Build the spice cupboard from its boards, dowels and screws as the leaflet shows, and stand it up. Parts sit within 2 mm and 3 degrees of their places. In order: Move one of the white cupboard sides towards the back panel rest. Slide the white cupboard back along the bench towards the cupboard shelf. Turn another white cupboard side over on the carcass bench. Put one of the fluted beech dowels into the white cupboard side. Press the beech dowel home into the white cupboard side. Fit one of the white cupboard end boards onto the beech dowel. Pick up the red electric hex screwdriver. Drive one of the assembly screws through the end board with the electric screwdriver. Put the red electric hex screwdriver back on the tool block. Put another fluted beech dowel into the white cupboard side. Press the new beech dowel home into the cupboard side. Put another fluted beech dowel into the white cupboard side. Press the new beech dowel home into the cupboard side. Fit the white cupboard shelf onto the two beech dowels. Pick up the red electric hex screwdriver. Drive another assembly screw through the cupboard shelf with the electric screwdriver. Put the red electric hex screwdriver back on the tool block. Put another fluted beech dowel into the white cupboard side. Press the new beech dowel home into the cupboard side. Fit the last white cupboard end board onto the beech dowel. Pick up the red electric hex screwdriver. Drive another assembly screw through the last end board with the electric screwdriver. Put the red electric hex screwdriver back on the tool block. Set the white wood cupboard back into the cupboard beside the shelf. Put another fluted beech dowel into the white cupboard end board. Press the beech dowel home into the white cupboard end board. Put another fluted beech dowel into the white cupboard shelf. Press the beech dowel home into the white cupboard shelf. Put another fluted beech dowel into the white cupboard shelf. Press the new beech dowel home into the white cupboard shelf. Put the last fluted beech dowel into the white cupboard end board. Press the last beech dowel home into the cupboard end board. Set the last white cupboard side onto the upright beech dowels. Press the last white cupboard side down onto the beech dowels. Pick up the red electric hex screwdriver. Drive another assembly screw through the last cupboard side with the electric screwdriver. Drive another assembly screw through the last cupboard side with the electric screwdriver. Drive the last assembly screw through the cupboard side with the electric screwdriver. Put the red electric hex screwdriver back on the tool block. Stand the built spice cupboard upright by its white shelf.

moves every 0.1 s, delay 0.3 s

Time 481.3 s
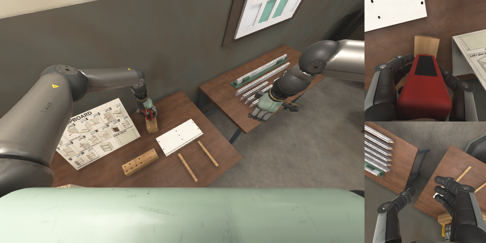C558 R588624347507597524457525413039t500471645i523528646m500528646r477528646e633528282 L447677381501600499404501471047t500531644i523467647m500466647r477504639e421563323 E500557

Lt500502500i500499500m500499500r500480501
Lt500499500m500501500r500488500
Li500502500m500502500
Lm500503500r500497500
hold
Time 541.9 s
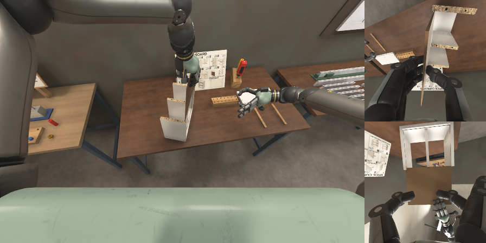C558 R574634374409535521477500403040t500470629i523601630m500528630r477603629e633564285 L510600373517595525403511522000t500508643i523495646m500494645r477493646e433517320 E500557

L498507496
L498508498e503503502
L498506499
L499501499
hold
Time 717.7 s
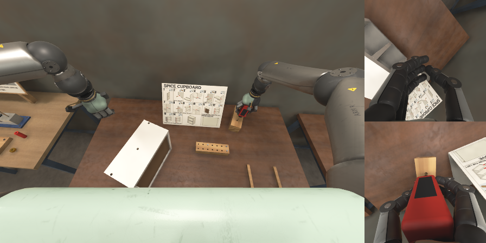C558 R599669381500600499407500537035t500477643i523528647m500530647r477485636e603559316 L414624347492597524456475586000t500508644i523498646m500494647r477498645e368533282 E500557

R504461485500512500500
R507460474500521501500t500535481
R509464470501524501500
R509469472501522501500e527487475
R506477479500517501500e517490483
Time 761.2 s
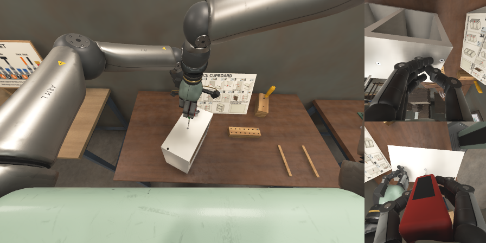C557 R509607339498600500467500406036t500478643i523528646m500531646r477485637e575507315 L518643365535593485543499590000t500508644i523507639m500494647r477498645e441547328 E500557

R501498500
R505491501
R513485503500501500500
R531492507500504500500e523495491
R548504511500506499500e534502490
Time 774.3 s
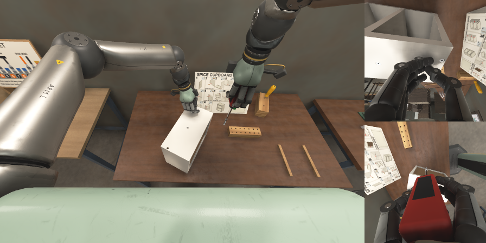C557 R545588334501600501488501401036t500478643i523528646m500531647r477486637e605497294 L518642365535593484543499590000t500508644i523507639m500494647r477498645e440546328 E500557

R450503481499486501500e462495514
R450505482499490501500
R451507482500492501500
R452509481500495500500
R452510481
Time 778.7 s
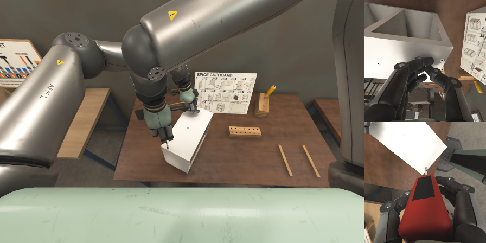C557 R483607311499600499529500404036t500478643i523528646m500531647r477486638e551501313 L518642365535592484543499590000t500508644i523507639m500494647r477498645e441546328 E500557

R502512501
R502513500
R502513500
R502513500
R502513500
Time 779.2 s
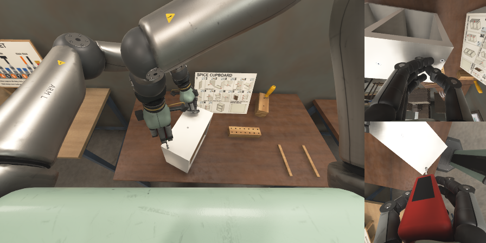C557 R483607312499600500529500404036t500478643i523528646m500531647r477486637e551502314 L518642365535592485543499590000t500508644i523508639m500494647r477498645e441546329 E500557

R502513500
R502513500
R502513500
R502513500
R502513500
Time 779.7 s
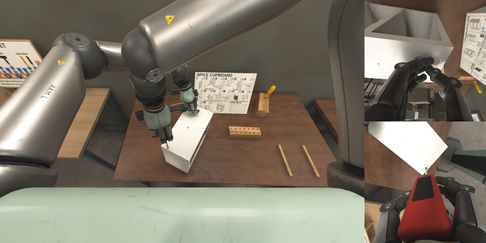C557 R483608312499600500530500404036t500478643i523528646m500531647r477485637e550502314 L518642365535592485543499590000t500508644i523508639m500494647r477498645e441546329 E500557

R502513500
R502513500
R502513500
R502513499
R502513499
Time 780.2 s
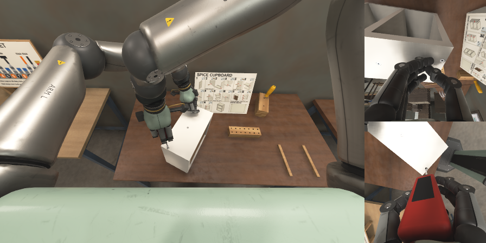C557 R483609312499600500530500405036t500478643i523528646m500532647r477485636e550502314 L518642365535592485543499590000t500508644i523507639m500494647r477498645e441546329 E500557

R502513500
R502513500
R503513500
R503513500
R502513500
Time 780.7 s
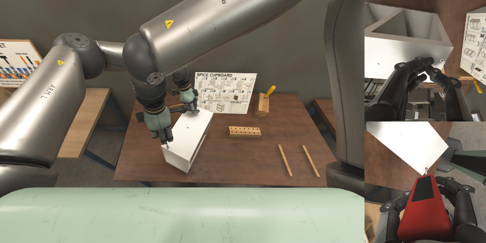C557 R482610312499600500530500405036t500478643i523527646m500532647r477485636e550503315 L518642365535592485543499590000t500508644i523508639m500494647r477498645e441546329 E500557

R502513500
R502513500
R503513500
R503513500
R502513500e499506503
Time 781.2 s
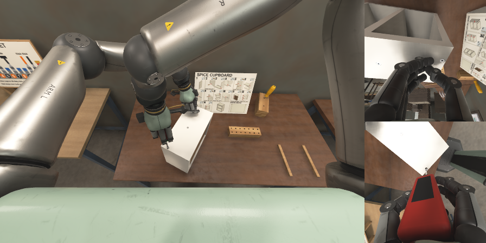C557 R482610312499600500531500405036t500478643i523527645m500532647r477485636e550503315 L518642365535592485543499590000t500508644i523508639m500494647r477498645e441546329 E500557

R502514500e498506503
Re498507504
R502514500
hold
R503514500
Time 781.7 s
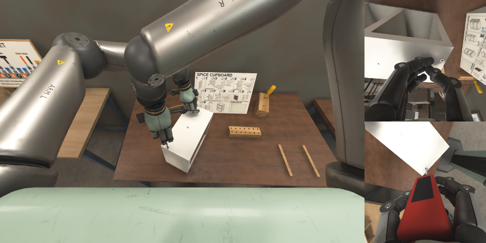C557 R482611312499600500531500405036t500478643i523527645m500532647r477485636e549503315 L518642365535592485543499590000t500508644i523508639m500494647r477498645e441546329 E500557

hold
R503514500
R503514500
R503514500
R503514500
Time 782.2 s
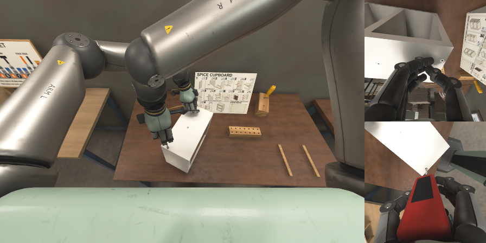C557 R482612312499600500531500405036t500478643i523527645m500532647r477485636e549503315 L518642365535592485543499590000t500508644i523508639m500494647r477498645e441546329 E500557

R503514500
R503515500
hold
R503515500
hold
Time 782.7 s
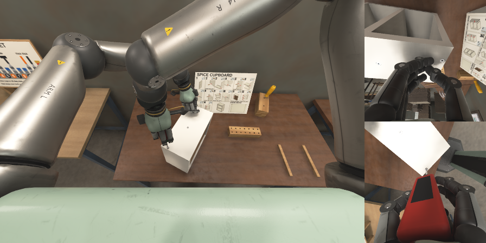C557 R482612312499600500532500405036t500478643i523527645m500532647r477485636e549504315 L518642365535592485543499590000t500508644i523508639m500494647r477498645e441546329 E500557

R504515500
R504515500
R504515500
R504515500
R504515500
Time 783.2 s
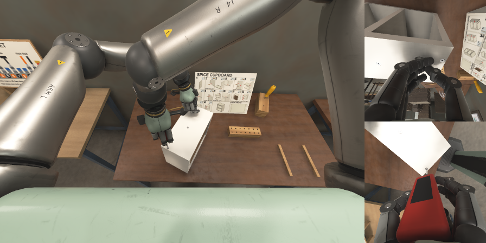C557 R482613312499600500532500405036t500478643i523527645m500532647r477485636e549504315 L518642365535592485543499590000t500508644i523508639m500494647r477498645e441546329 E500557

hold
hold
hold
hold
hold
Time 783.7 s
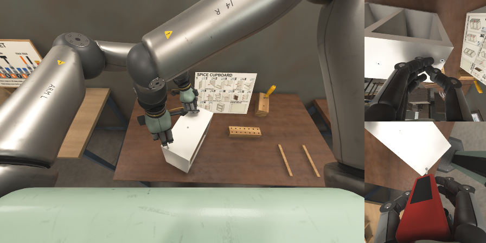C557 R482614312498600500532500405037t500478643i523527645m500533647r477485636e549505316 L518642365535592485543499590000t500508644i523508639m500494647r477498645e441546329 E500557

hold
hold
hold
hold
hold
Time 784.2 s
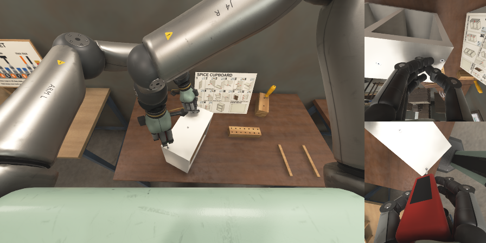C557 R482614312498600500532500405037t500478643i523527645m500533647r477485636e549505316 L518642365535592485543499590000t500508644i523508639m500494647r477498645e441546329 E500557

hold
hold
hold
R504504499500500499500
R504498499500496499500
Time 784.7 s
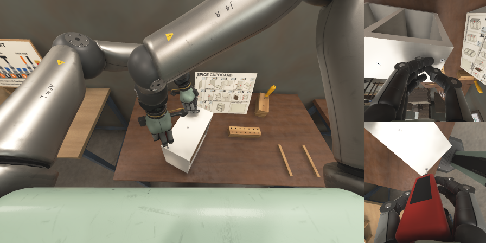C557 R482615312498600500533500406037t500478643i523527645m500533647r477485636e549505316 L518642365535592484543499590000t500508644i523508639m500494647r477498645e441546328 E500557

R503489499500498499500 Lt500499499
R502480499
R502477499i500475492r500501501
R501482499500501499500
R500490500
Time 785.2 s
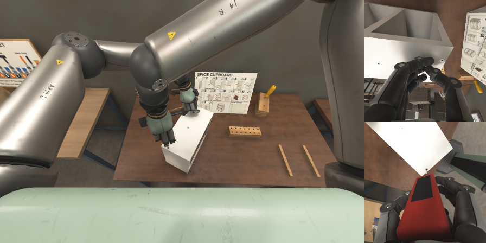C557 R483613311498600500539501408037t500478643i523527646m500533647r477485636e550504314 L518642364535592484543499590000t500509644i523507639m500494647r477498645e441546328 E500557

hold
Lt500498500
hold
hold
hold
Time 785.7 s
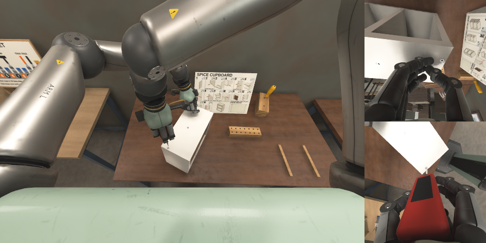C557 R483606311499600500538500408037t500478643i523528646m500533647r477485637e552500312 L518642365535592484543499590000t500509644i523507639m500494647r477498645e441546328 E500557

hold
hold
Lt500497499
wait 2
R505490501499503500500 L498498499
R512483505499507500500e516491495 L497488499
R528489512500517500500e528494498 L497478498499499500500t500498499
R544499518500527499500e540503503 L492473496500498501500
R553504521500532499500e546509503 L474479493501493504500
R554505523500533499500e547510500 L456489490501489507500
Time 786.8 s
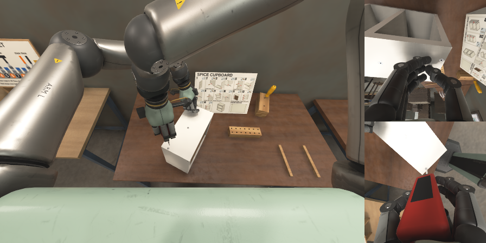C558 R486602312499600499533499406037t500478643i523528646m500533647r477485637e555498310 L518640364535592484543500590000t500508645i523501644m500494647r477498645e440544327 E500557

R552505524500533499500e546510498 L444493489501487508500
R552505524500534499500e544511495 L440494488502486508500
R552505523501534499500e542512493 L440494488503485508500
R553505523501534499500e539512491 L440494488503485508500
R553504523500533499500e535511490 L442494488503485508500
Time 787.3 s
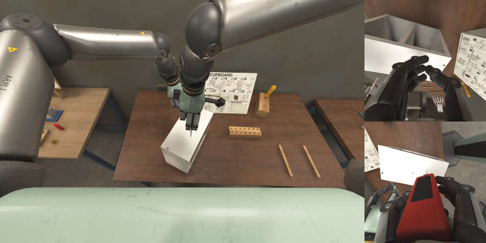C558 R512604324499600499476499403037t500478643i523528646m500533647r477485637e579502310 L500631361528595490529501596000t500508644i523498646m500494647r477498645e422536324 E500557

R554504524500533499500e533512489 L441495488503485508500
R553505524501533499500e530513489 L442495488504485507500
R552505523501533499500e526513489 L442495489504485507500
R553504523501534499500e524513489 L440495488505485507500
R553504523501533499500e519512491 L442494488505485506500
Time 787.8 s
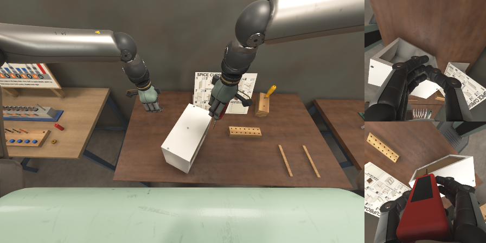C558 R541608338500600499423500437037t500478643i523528646m500533647r477485637e602508305 L467628356515599503500497600000t500508644i523498646m500494647r477498645e398532313 E500557

R552505523501533499500e516512493 L442494488505485505500
R553505523501534499500e513512495 L443495489506486505500
R553505524501534499500e511512496 L447496490506487505500
R551507523501532500500e507512499 L457496492505489504500
R549518522501531500500e504516504 L469497493503492503500
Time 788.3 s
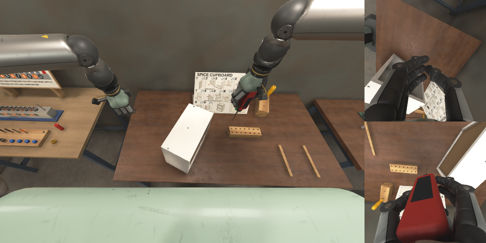C558 R570611351501600500400501495037t500478643i523528646m500533647r477485637e616515298 L435626350502599515472486595000t500508644i523498646m500494647r477498645e378531296 E500557

R543531520501527499500e501521509 L481498495502495502500
R530546513501519499500e501530512 L491499497501497501500
R514555507501510499500e501537512 L497499499
R505555502e500538511
R500547499501500500500e500535508
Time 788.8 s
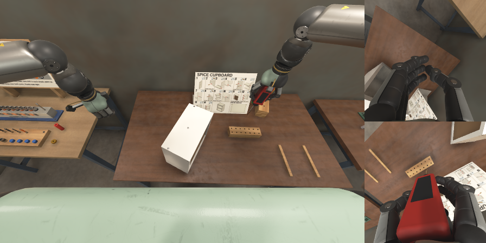C557 R597621364502600500415502553037t500478643i523528646m500533647r477485637e620524298 L413624347493597522457477587000t500508644i523498646m500494647r477498645e368533282 E500557

R497533498e498523506
R497521498
R498508499
L500499499
hold
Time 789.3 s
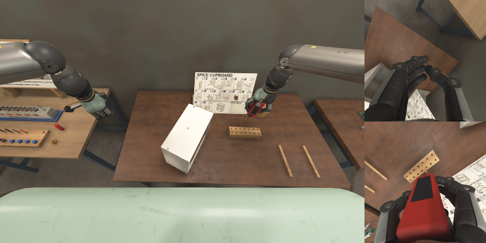C558 R601648366503600500420502560037t500478643i523528646m500533647r477485637e621541302 L412624347492597522456477587000t500508644i523498646m500494647r477498645e367533281 E500557

hold
hold
hold
R499498498
R499497498
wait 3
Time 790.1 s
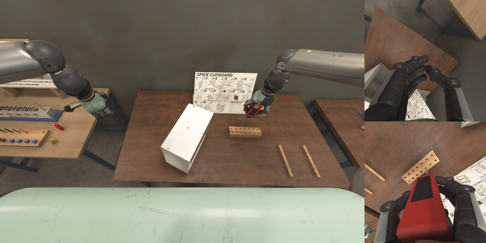C558 R601650366503600500420502560037t500478643i523528646m500533647r477485637e620542303 L413624347493597522456477587000t500508644i523498646m500494647r477498645e367533281 E500557

B501498501
B504490502
B508478503
L504499500500500501500 B513467504
B517457506
B520450507
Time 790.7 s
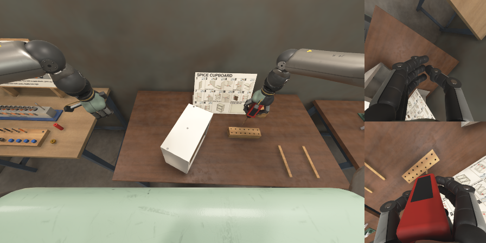C557 R602649366503600501420502560037t500478643i523528646m500533647r477485637e621542303 L413624347493597523456477587000t500508644i523498646m500494647r477498645e368533282 E500557

B522444507
B523442507
B524440508
B523443509
B521446508
